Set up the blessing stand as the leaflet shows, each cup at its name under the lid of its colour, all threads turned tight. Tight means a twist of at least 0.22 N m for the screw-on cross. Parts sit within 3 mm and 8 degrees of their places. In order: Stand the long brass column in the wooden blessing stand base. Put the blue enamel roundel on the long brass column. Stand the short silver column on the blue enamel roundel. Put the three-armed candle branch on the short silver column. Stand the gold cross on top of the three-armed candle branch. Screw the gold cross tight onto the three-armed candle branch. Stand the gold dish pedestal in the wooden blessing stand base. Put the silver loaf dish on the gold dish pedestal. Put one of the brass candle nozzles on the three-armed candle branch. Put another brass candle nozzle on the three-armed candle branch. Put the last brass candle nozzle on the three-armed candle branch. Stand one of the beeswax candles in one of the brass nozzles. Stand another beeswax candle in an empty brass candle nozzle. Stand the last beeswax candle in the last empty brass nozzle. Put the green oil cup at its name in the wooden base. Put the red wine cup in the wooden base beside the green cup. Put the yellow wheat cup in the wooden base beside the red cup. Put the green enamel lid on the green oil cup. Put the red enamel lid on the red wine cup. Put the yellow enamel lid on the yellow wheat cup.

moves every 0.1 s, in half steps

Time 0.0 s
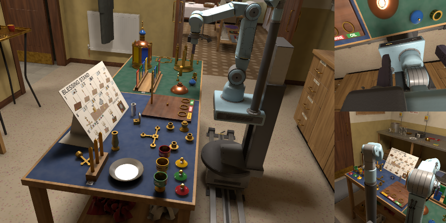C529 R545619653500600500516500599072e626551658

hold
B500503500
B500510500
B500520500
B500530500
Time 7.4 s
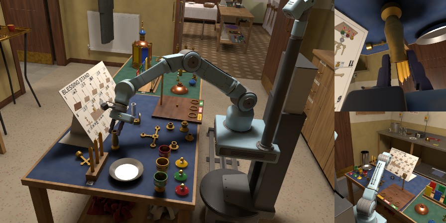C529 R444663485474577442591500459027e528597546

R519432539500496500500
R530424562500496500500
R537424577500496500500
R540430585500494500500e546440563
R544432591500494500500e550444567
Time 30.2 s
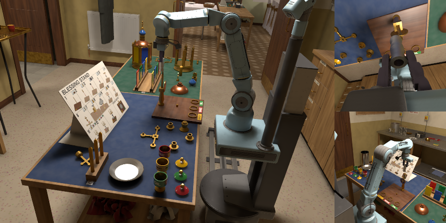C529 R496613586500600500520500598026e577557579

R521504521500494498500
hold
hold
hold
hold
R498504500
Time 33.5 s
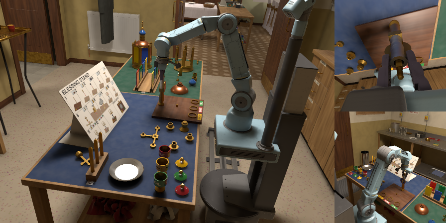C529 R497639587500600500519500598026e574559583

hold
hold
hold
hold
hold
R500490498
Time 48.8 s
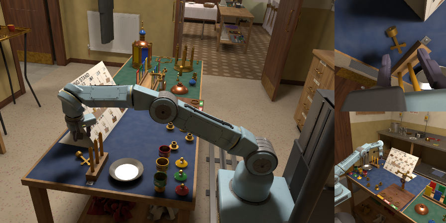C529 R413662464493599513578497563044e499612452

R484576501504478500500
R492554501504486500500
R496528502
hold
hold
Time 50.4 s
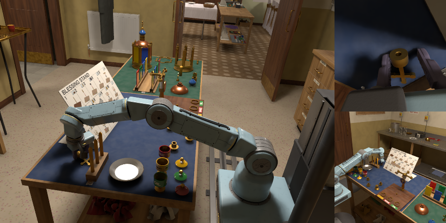C529 R411683466490599512568498574044e496619455

hold
hold
hold
hold
hold
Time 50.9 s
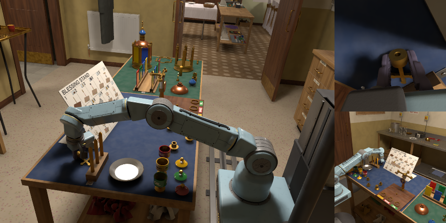C529 R411683466490599512568498574027e496619455

R500496500
R500478500
R500452502
R502422504500502502500
R504396506498502502500
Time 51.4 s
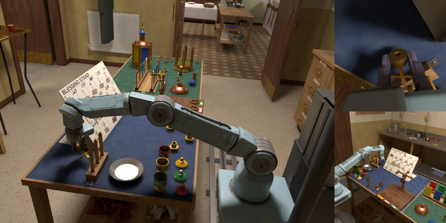C529 R411671466489599511568499573027e497616455

R513380509496508506500e521452509
R523380512495514510500e539426519
R541390519493516514500e558398528
R553402522493516514500e576388531
R563438522493516512500e580398529
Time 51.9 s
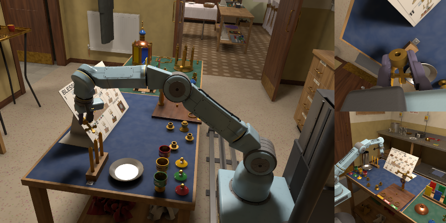C529 R421642471480598508577511563027e510594460

R567474518493514510500e581412525
R569494519493512510500
R569506519493514510500
R573534517491516511500
R571558511491514511500
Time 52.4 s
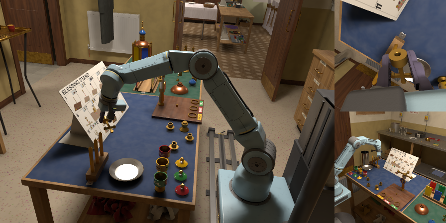C529 R440645476470595504583524551027e531574466

R556578504491514509500
R539594493491514509500
R515584487491510507500
R501562486494508506500
R495532492
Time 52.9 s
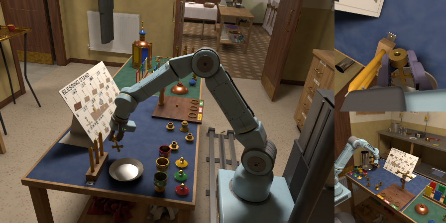C529 R446665473464593501585533540027e534573468

R498512496
hold
hold
B500499500
B500494500
B500484500
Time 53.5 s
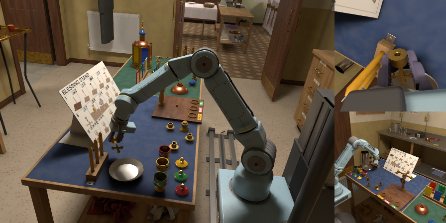C529 R446666475464593501585533540027e533573468

B500471500
B500459500
B500450499
B500444499
B500440500
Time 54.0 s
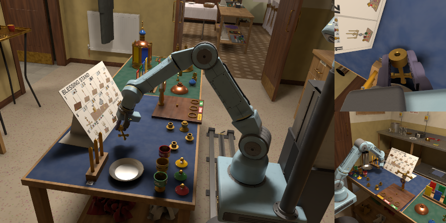C529 R450666500464593501585533540027e537573491

B500439500
B499444499
B499451499
B501459500
B501471500
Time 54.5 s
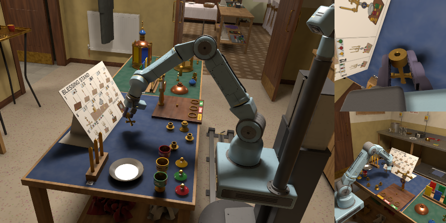C529 R454666528464593501585533540027e541573520

B499482500
hold
hold
hold
hold
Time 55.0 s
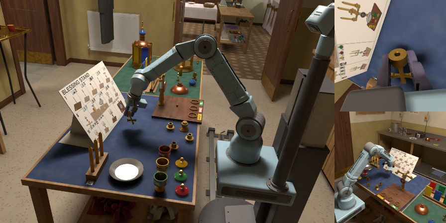C529 R455666530464593501586533540027e542573524

R500500500
hold
hold
R503484512496506504500
R506464524491514509500
R511442541483522517500
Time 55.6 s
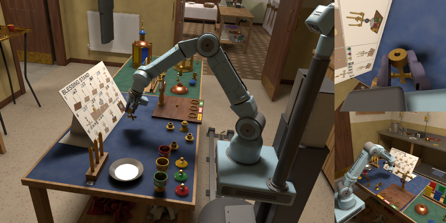C529 R456661534459591500586539532027e544572525

R515426551474530524500
R520422555468534528500
R524422556464538530500
R525430552462536528500
R525432548460534527500e568486533
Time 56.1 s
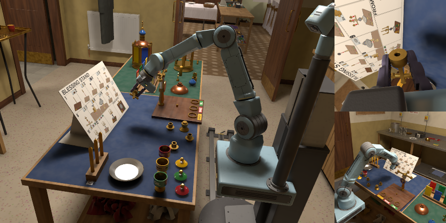C529 R462641549435576491576563487027e564565536

R527438546458530525500e563488524
R527442544456528525500e560494528
R533444548454526525500e564498534
R537446551450526525500e565504540
R539450553448524525500
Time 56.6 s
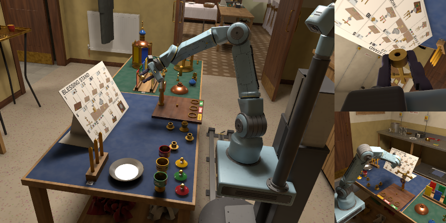C529 R471625562417553483551562440027e581563544

R541456553448520525500
R546464557448518525500
R550472561446516523500
R554484566444512522500
R558498570444508522500e560546566
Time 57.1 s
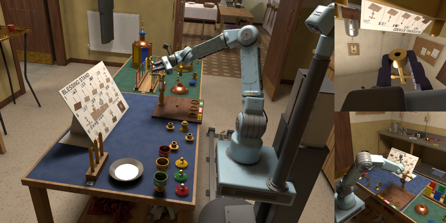C529 R484618578405523477529531409027e598569557

R559514572447506521500e557560574
R554528570451502517500
R540532555461500513500
R527530540475500510500
R515518519488500505500
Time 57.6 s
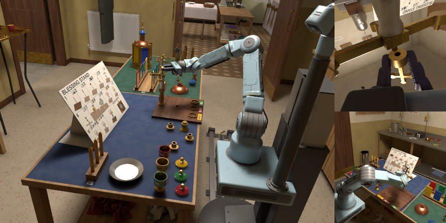C529 R496625593403501475525500403027e610584573

hold
R500500500
hold
hold
R500504498498498500500
R500508498498494498500
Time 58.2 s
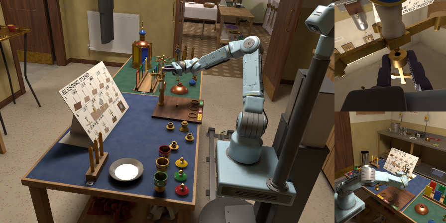C529 R496626593403501474526499403027e610586575

R500512500
R500510500
R500510500
R500510500
R500514500
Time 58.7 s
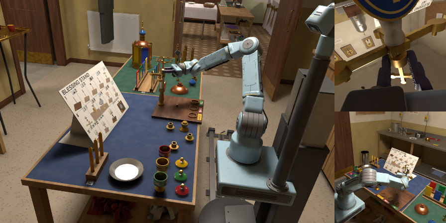C529 R496629593404501472528498404027e609587576

R500512498
R500508498
hold
R500500500500500500500
R498500498
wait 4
R498500498500500500531
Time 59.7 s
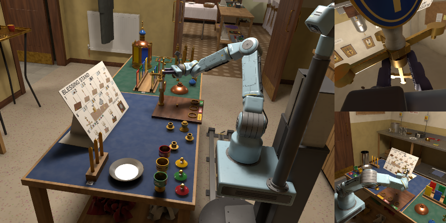C529 R496630593404501473527498404027e610588577

hold
hold
hold
hold
hold
hold
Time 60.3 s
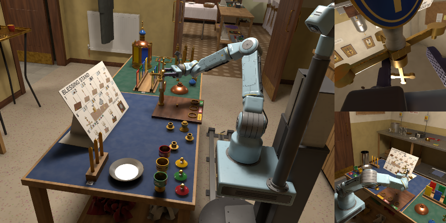C529 R496630593404501473527498404058e609588577

R510500503
R527500512
R545488519
R549470519
R543446513508498497500
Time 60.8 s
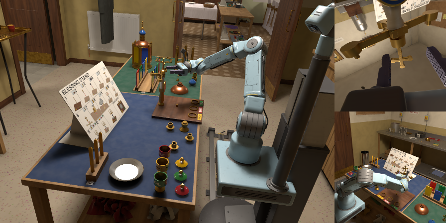C529 R506625597404502473527499404058e615585574

R536428508518498493500
R518432501533498486500
R502450496547496481500
R490466493556492478500
R486474493556488476500e469464456
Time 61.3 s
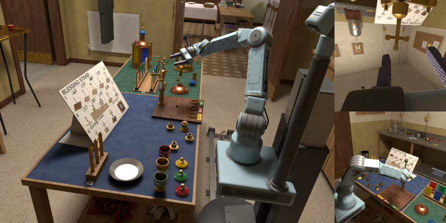C529 R508611597408527473535531411058e611570557

R483478491556484476500
R481480489556482476500
R481484489552478475500
R481488491550476475500
R481490491548472475500
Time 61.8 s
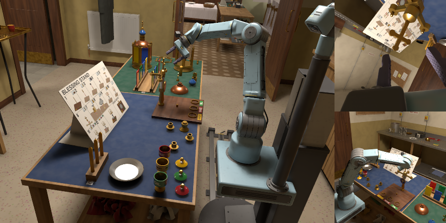C529 R503606594423560478561557445058e601564549

R479492489546470475500
R479496491544468473500
R477498488542464473500
R477502488540462473500
R477508490538460470500
